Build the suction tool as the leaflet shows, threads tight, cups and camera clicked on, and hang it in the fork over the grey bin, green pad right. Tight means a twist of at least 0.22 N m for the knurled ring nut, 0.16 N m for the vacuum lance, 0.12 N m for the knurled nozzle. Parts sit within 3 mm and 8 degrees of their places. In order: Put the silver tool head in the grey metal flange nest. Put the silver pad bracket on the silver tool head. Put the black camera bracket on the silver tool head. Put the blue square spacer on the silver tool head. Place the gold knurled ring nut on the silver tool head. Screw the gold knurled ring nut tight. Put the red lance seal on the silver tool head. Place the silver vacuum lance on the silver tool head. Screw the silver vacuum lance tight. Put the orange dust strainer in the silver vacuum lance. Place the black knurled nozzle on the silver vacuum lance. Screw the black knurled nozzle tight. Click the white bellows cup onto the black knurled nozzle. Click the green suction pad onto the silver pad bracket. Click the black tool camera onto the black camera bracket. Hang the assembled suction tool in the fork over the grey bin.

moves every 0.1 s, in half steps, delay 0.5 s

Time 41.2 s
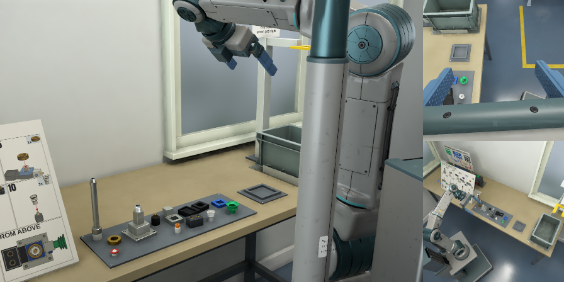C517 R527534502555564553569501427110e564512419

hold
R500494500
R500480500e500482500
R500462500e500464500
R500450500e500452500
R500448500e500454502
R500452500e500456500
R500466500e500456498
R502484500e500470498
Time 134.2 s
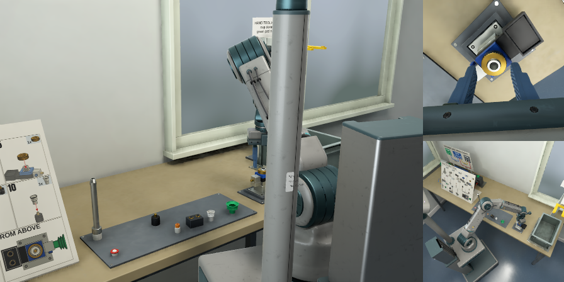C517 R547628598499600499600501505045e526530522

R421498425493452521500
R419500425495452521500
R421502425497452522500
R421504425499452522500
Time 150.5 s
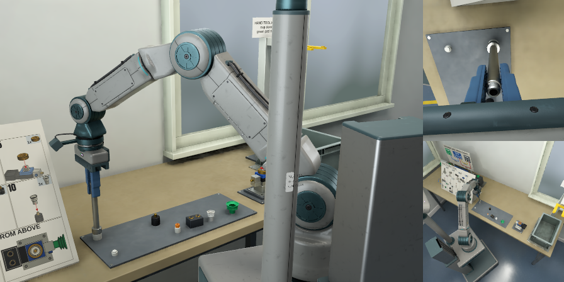C517 R425620520500600500439500579017e496524484

R529450517500474500500
R552448531500454500500
R572452544500436498500
R582458551500424498500
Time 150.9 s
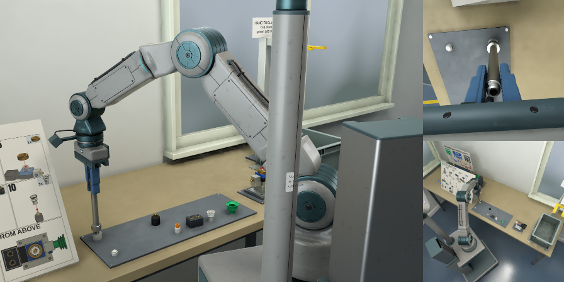C517 R425616520500600500438500579017e497522483

R586466552500420500500
R586472552500418500500
R586474552500418500500
R586478554500418498500
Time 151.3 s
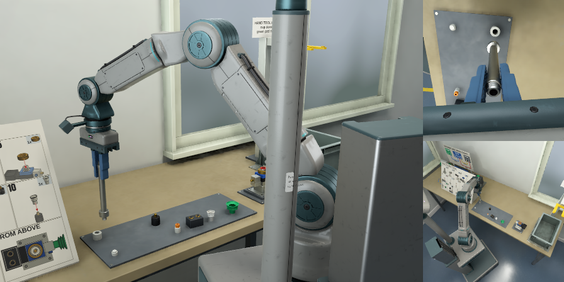C517 R434607526500600500418500558017e505516485

R586482554500420498500
R586482554500420498500
R586484552498418500500
R586484552500418500500
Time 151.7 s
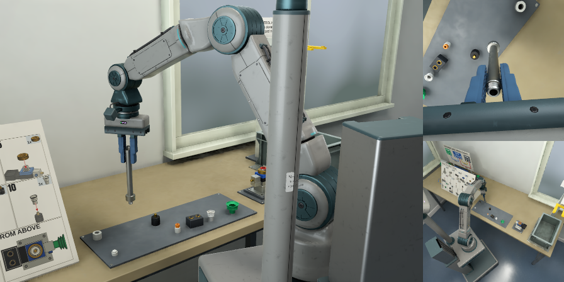C517 R451601536499600500400499506017e518511488

R586486554500418500500
R584486553500418500500
R586490554500420498500
R586490554500420498500
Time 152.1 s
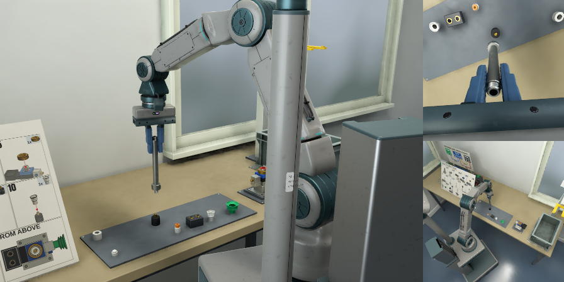C517 R468597547500600500412500452017e528508491

R586490552500418500500
R586490554500418500500
R588492554500418500500
R586494554500420500500
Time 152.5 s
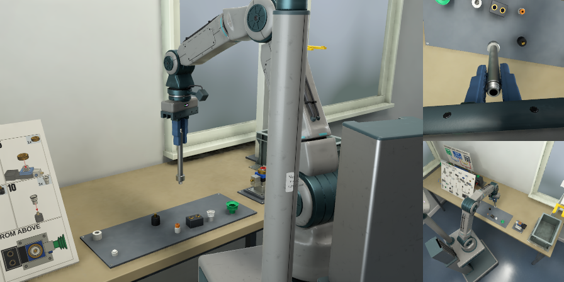C517 R485595557500600499451499413017e537506493

R586494554500420500500
R586496554500418500500
R586496554502418500500
R587498556502418500500
